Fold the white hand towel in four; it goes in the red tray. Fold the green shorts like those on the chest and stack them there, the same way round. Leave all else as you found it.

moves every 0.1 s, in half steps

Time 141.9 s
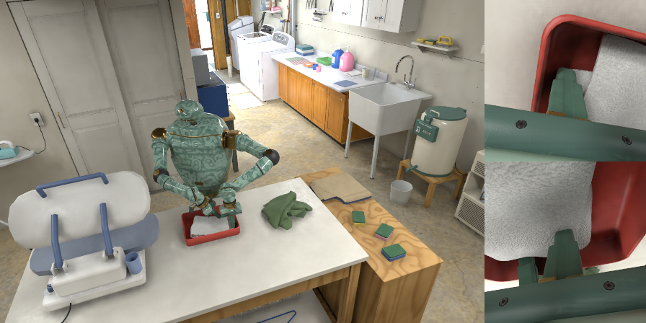C531 R443780579553584513476500597000e361734622 L461787564503599487403499476000e518707607

hold
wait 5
R500502500
hold
R502502502
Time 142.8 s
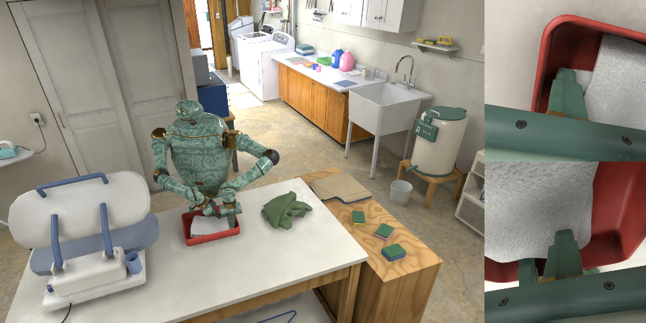C531 R443780579553584513476500597000e361734622 L461787564503599487403499476000e518707607

hold
R502502500
R502502500
hold
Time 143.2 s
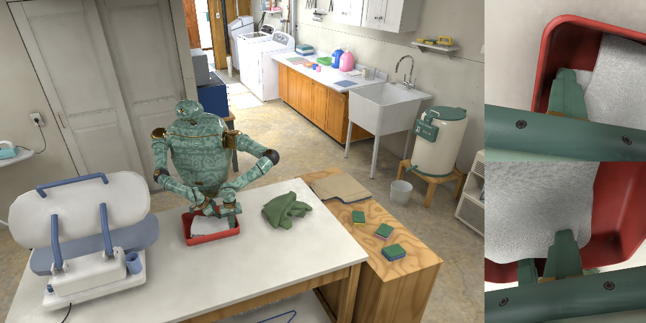C531 R443781580553584513476500597000e361734622 L461787564503599487403499476000e518707607

hold
R500502500
hold
hold
R502502500
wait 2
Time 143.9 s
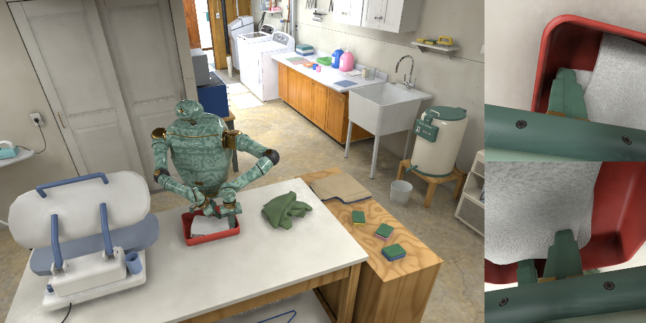C531 R443781580553584513476500597000e362734622 L461787564503599487403499476000e518707607

hold
R500500502
R499500504
R499502506
R499502508
